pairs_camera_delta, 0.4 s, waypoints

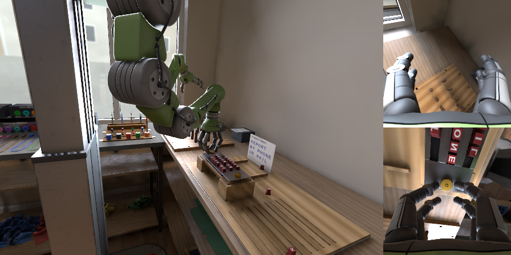R 85 101 839, -5 96 27, -84 10 -53, 27, tips 19 -22 146, 18 21 146, -18 21 146, -18 -21 146. L 3 -281 1253, 32 42 85, 95 -13 -30, 126, tips 18 74 147, 18 -74 147, -18 -74 147, -18 74 147. Base. Camera 425, 5 -96 -27

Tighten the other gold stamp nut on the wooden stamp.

R: position x=-8 y=+4 z=-13 rotation rx=+2.9 ry=-49.4 rz=-14.2 grip=-1 thumb thumb_x=-1 thumb_y=+1 thumb_z=+0 index index_x=+0 index_y=+0 index_z=+0 middle middle_x=+0 middle_y=+1 middle_z=+0 ring ring_x=+0 ring_y=+0 ring_z=+0 | L: position x=+0 y=+0 z=+0 rotation rx=-0.1 ry=+0.0 rz=+0.2 | base forward=+0 left=+0 turn_left=+0.0
